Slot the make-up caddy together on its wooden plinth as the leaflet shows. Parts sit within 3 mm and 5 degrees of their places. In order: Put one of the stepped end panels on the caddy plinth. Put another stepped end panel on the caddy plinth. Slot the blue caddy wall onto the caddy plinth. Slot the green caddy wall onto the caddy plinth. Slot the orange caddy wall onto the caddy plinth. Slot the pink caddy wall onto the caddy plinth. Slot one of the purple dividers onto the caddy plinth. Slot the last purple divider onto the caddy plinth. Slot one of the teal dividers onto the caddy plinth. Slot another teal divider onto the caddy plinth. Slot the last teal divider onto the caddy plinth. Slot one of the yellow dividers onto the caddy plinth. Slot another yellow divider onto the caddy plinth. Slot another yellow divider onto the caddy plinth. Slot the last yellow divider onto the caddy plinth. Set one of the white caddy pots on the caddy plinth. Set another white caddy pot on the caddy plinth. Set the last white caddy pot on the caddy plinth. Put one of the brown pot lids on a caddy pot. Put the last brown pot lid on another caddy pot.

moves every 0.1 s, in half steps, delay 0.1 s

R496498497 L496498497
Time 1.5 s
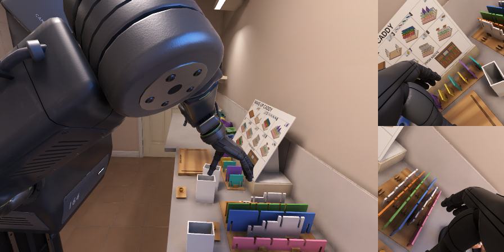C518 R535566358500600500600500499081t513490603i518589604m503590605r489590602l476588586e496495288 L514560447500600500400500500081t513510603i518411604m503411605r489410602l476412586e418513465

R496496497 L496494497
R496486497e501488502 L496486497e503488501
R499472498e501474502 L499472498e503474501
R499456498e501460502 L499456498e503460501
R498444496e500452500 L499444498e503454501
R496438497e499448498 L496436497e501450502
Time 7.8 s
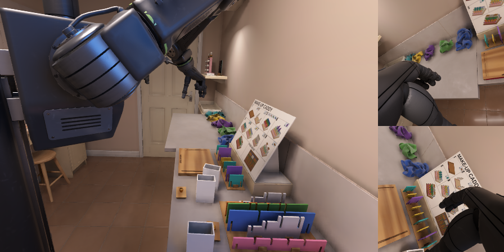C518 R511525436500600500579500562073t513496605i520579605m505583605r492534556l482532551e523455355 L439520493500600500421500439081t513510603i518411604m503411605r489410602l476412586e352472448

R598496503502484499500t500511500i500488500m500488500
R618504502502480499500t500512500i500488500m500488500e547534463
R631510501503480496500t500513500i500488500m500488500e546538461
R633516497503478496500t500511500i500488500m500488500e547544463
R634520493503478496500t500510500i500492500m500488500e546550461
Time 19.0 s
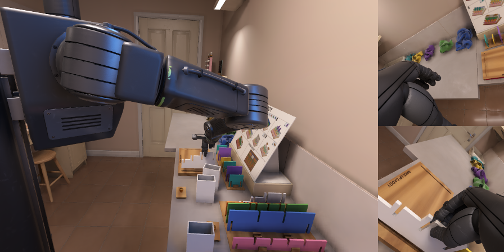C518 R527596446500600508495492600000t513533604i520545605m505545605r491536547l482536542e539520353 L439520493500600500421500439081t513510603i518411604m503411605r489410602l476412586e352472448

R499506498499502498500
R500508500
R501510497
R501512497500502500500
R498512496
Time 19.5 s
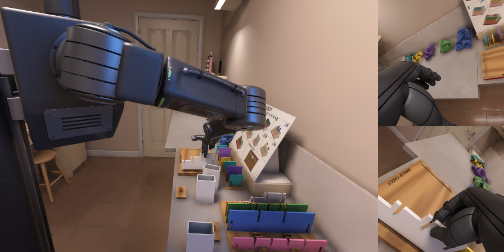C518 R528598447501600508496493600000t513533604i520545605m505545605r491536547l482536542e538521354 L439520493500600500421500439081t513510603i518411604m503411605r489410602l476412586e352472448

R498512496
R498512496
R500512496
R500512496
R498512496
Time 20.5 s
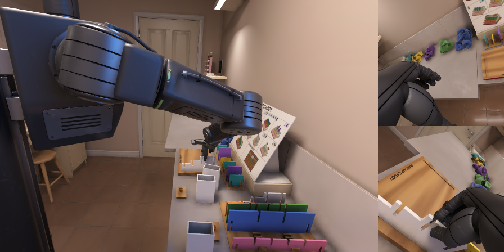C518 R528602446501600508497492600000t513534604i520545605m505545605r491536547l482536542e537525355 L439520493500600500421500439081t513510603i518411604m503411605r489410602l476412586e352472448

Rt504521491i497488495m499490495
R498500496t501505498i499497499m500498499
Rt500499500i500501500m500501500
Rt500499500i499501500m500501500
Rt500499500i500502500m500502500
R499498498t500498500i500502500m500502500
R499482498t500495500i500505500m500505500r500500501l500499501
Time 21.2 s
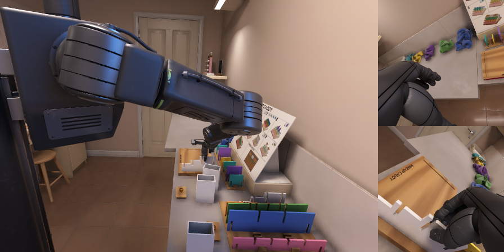C518 R528602446501600507497493600004t513531604i520547606m505547606r491536547l482536542e537525354 L439520493500600500421500439081t513510603i518411604m503411605r489410602l476412586e352472448

R498462496r501497503l501498503
R500432496t500497500r500498505l501498505e518456492
R500408496r500499503l500499503e523440487
R498394496r500500502e523432487
R497394495r500500502l500500501e519434489
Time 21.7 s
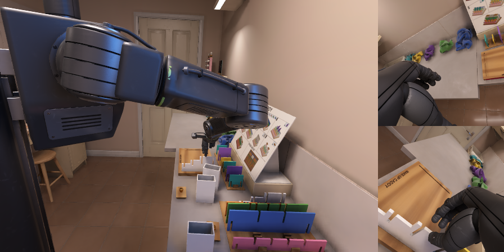C518 R528590447501600508497492600013t512526604i520552606m505552606r492534551l482533547e540516352 L439520493500600500421500439081t513510603i518411604m503411605r489410602l476412586e352472448

R497410495
R497432495r500500502l500500501
R498460496r500500502l500500501
Rl500500501
Rr500500502l501500501
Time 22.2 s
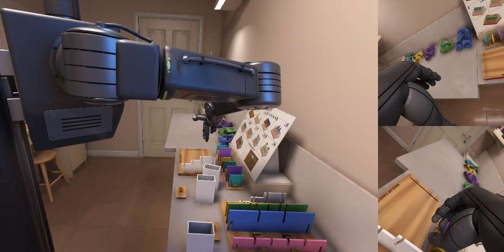C518 R527575446501600508497492600013t513526604i520552606m505552606r492534554l481533548e542508350 L439520493500600500421500439081t513510603i518411604m503411605r489410602l476412586e352472448

Rr500500501l501500501
R498498496
Rl500500501
B503502500
B510509500
B521518501
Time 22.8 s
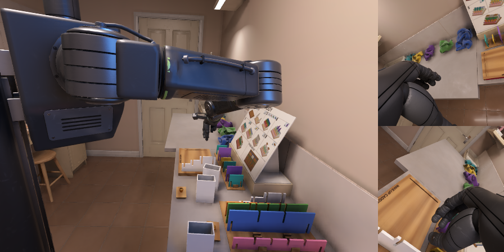C518 R527575446501600508497492600013t513526604i520552606m505552606r492534555l482533550e543508351 L439520493500600500421500439081t513510603i518411604m503411605r489410602l476412586e352472448

B532526501
B540532502
B545537502
B546538502
B544537502
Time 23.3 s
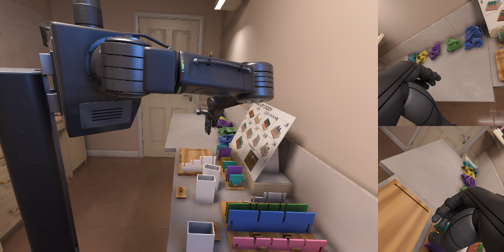C518 R533575473500600507496493600013t513526604i520552606m505552606r492534555l482533550e549508381 L444520520500600500421500438081t513510603i518411604m503411605r489410602l476412586e358473477

B540533502
B533526501
B523518501
B511510500
hold
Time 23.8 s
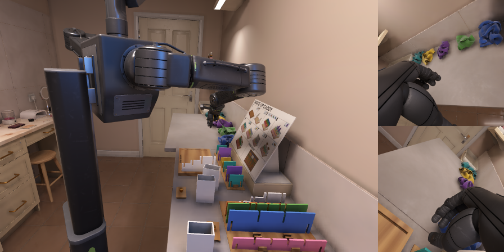C518 R537575497500600507496493600013t513526604i520552606m505552606r492534555l482533550e554507400 L448520542500600499422500438081t513510603i518411604m503411605r489410602l476412586e361472495

hold
hold
R500500500
hold
hold
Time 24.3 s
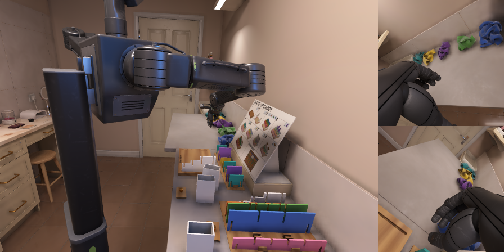C518 R537574495501600508496492600013t513526604i520552606m505552606r492534555l482533550e553508400 L448519540500600500422500438081t513510603i518411604m503411605r489410602l476412586e361472495

hold
hold
hold
hold
hold
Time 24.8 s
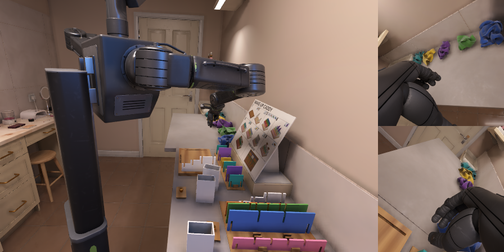C518 R537575496501600508496492600013t513526604i520552606m505552606r492534555l482533550e553508400 L448520541500600500422500438081t513510603i518411604m503411605r489410602l476412586e361472495

hold
R507498481
R515494460
R525490431
R534488407
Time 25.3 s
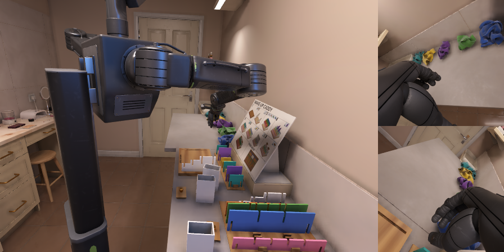C518 R538574494501600507496493600013t513526604i520552606m505552606r492534555l482533550e554507398 L448520542500600500422500438081t513510603i518411604m503411605r489410602l476412586e361472496

R541486390e527482397
R545488380e523476388
R548490376500502500500
R548492372
R548492372
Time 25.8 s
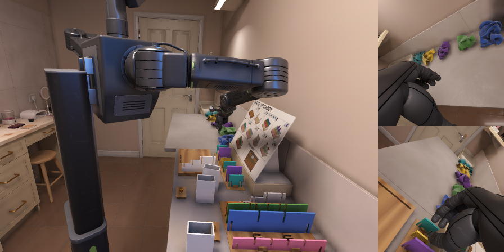C518 R547572472501600508496492600013t513526604i520552606m505552606r492534555l482533550e560504376 L448520541500600500422500438081t513510603i518411604m503411605r489410602l476412586e361473496

R550494371
R550498371e483488382
R550500371e475490386
R550502371e467496387
R548506372498502501500e460502391
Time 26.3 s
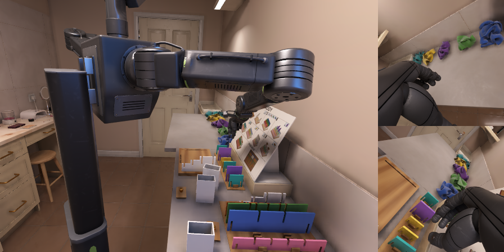C518 R559571442501600508497492600013t513526604i520552606m505552606r492534555l482533550e556501344 L448520541500600500422500438081t513510603i518411604m503411605r489410602l476412586e361472496

R549510373
R549514373
R549520373
R549526373
R549532378
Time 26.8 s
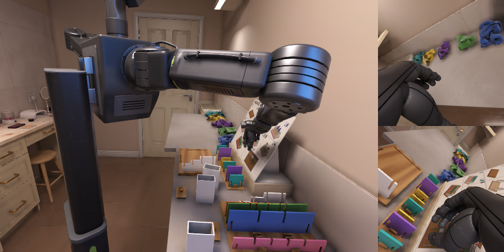C518 R569574418501600508498492600013t513526604i520552606m505552606r492534555l482533550e548503327 L448520541500600500422500438081t513510603i518411604m503411605r489410602l476412586e361473496

R548542381500500500500
R542556388
R539568398
R533580419
R523584441
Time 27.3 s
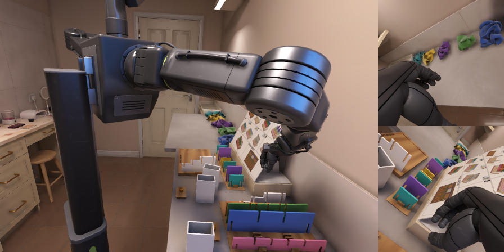C518 R580585392500600508498492600013t513526604i520552606m505552606r492534555l482533550e540506318 L448520541500600500422500438081t513510603i518411604m503411605r489410602l476412586e362473496

R513572465
R505554482
R499530494500502500500
R498512496
hold
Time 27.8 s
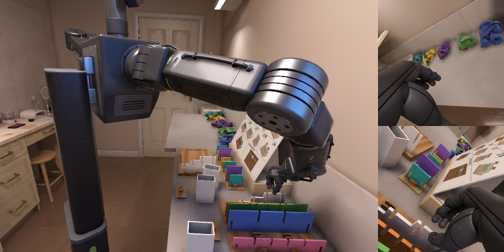C518 R582598386500600508499492600013t513526604i520552606m505552606r492534555l482533550e542510321 L448520541500600500422500438081t513510603i518411604m503411605r489410602l476412586e362473496

hold
hold
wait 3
R496498502
hold
R496500502
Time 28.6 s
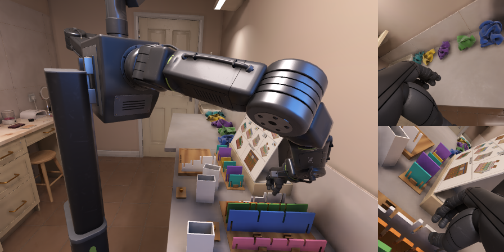C518 R582598386500600508499492600013t513526604i520552606m505552606r492534555l482533550e542510321 L448520541500600500422500438081t513510603i518411604m503411605r489410602l476412586e362473496

hold
hold
hold
R496512497
R496524495
R496530497
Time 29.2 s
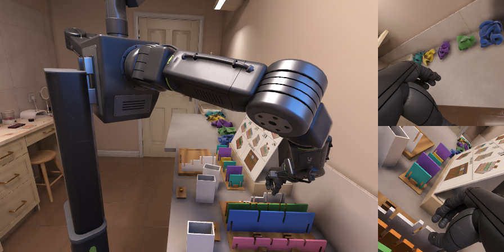C518 R582599386500600508499492600013t513526604i520552606m505552606r492534555l482533550e543510322 L448520541500600500422500438081t513510603i518411604m503411605r489410602l476412586e362473496

R496528497t500502501i500496500m500496500
R499520498t500504501i500494500m500494500
R497512499t500505500i500493500m500494500
Rt500506500i499493500m500494500
Rt500506499m500495499
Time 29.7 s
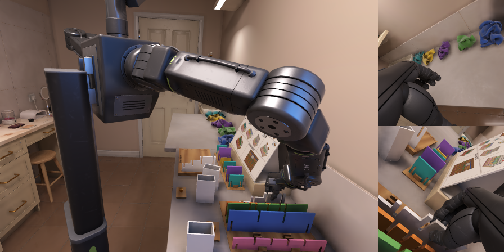C518 R582604386500600508499492600004t513530605i521546606m505546606r492534555l482533550e544512323 L448520541500600500422500438081t513510603i518411604m503411605r489410602l476412586e362473496

Rt501507497i499495498m500497498
R499500498t502520491i497490495m499492494r500500498l500500498
Rt504530483i496485492m498487491
R499496498t505532482i496484491m498486491r500500497l501500498
R497484499i496483492l501501498
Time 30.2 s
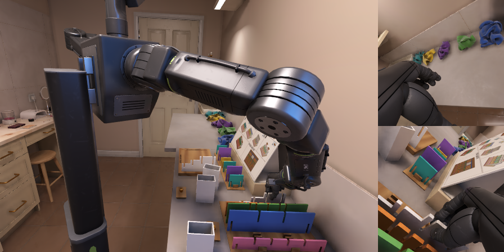C518 R582605386500600508499492600000t512533604i519544605m506545605r492534554l482533548e544513323 L448520541500600500422500438081t513510603i518411604m503411605r489410602l476412586e362473496

R497466499m497485492r500500498
R496442500r500500498l500500498
R493420503t504530483r500500498l500500498
R481402516
R466392531m498485490r500500498l500500498
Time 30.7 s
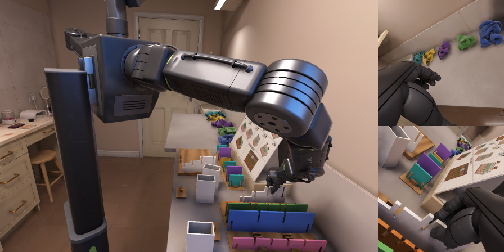C518 R581594386500600508499492600000t512533604i520544606m506545605r492534550l482534545e540508318 L448520541500600500422500438081t513510603i518411604m503411605r489410602l476412586e362473496

R449396550500498500500
R432410567
R418430580t505530483m498485491r500501499l500501499
R412448590
R410462595
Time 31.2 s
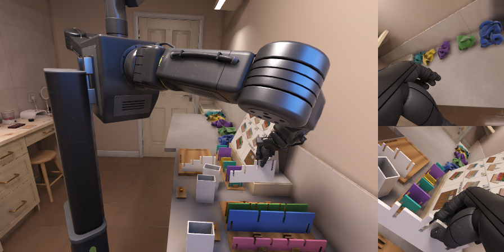C518 R571576397501600508498492600000t512533604i520544606m506545605r492534549l482534543e536505314 L448520541500600500422500438081t513510603i518411604m503411605r489410602l476412586e362473496

R410474600
R411484603r500501499
R413494607
R417500611e562516586
R423506613500498500500
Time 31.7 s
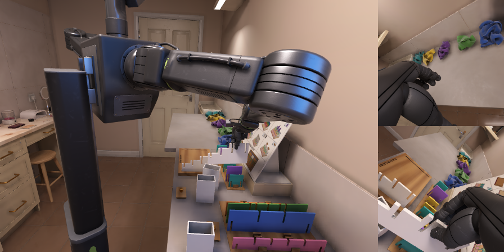C518 R552571418500600507498493600000t512533604i520544606m506545605r492535547l482535543e544506322 L448520541500600500422500438081t513510603i518411604m503411605r489410602l476412586e362473496

R429508617
R434514619
R442518622503500501500
R447522624
R455524625
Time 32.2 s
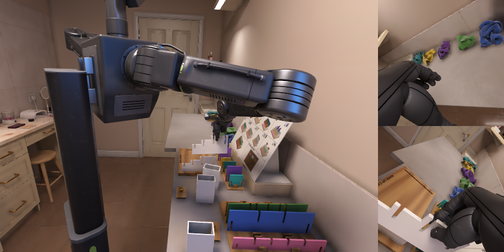C518 R536574446500600507496493600000t512533604i520544606m506545605r492535547l482535543e557515353 L448520541500600500422500438081t513510603i518411604m503411605r489410602l476412586e362473496

R462528626e507538638
R469532627502500499500
R473536627
R478538627
R481540626502500499500
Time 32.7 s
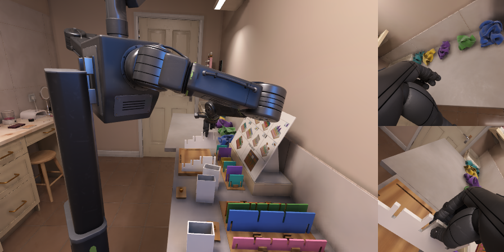C518 R529580471500600507496493600000t512533604i520544606m506545605r492535547l482535543e557521377 L448520542500600500422500438081t513510603i518411604m503411605r489410602l476412586e361473496

R485544624
R488548620e446524620
R493552609502500499500
R495552593t507530483r499501499
R500546566502500499500
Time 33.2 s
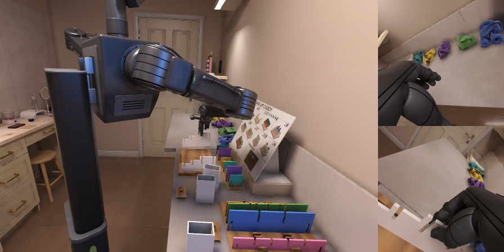C518 R525590498500600507495493600000t512533604i521544606m506545605r492535547l482535543e547527403 L448520542500600500422500438081t513510603i518411604m503411605r489410602l476412586e361472496

R501538539
R503524516
hold
hold
hold
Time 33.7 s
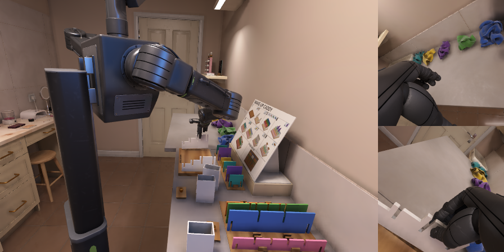C518 R524598508500600508495492600000t513533604i521544606m506545605r491536547l482535543e540531412 L448520542500600500422500438081t513510603i518411604m503411605r489410602l476412586e361472496

R501498497
hold
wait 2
R502498495
R501498493
hold
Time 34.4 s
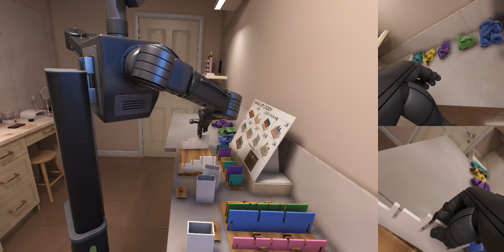C518 R525598508500600508495492600000t513533604i521544606m506545605r491536547l482535543e540531412 L448520542500600500422500438081t513510603i518411604m503411605r489410602l476412586e361472496

R500498496
Rt506530484m497484490
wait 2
R500500496502502504500
R500504496503506507500
R500508496507508510500
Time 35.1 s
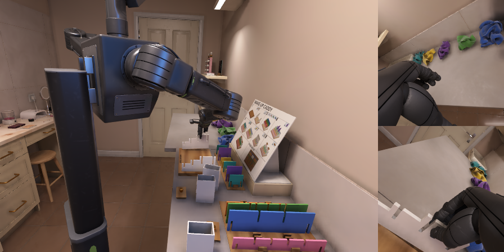C518 R525598508498600509497491600000t513533604i521544606m506545605r491536547l482535543e540531411 L448520542500600500422500438081t513510603i518411604m503411605r489410602l476412586e361472496

R500508496507508510500
hold
hold
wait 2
R499502498
R499508498
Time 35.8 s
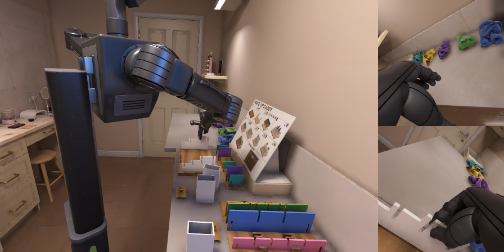C518 R525599508494599511501489599000t513533604i521544606m506545605r491536547l482535543e540533410 L448520542500600500422500438081t513510603i518411604m503411605r489410602l476412586e361472496

R499510498
R498512496
R498512496
R498512496
R498508496
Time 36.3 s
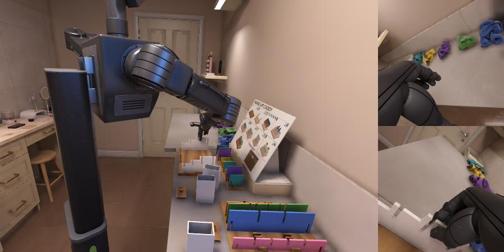C518 R525602508495599512501488599000t513533604i521544606m506545605r491536547l482535543e539535410 L448520542500600500422500438081t513510603i518411604m503411605r489410602l476412586e361472496

hold
hold
hold
hold
Rt504516493i497491496m498491495
R500500496t499500500i500499500m500499500
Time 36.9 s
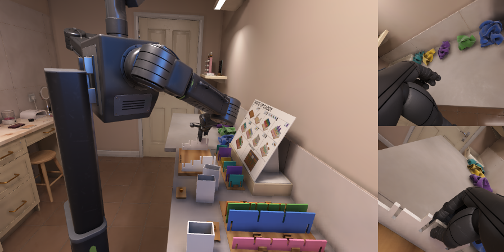C518 R525602508494599512501488599000t513533604i521544606m506545605r491536547l482535543e538535411 L448520542500600500422500438081t513510603i518411604m503411605r489410602l476412586e361472496

Rt500499500i500501500m500501500
Rt500499500i500502500m501502500
Rt501499500i500502500m500502500
R499496498t500498500i500503500m500503500
R499482498t500495500i500506500m500505500r500499503l500499502
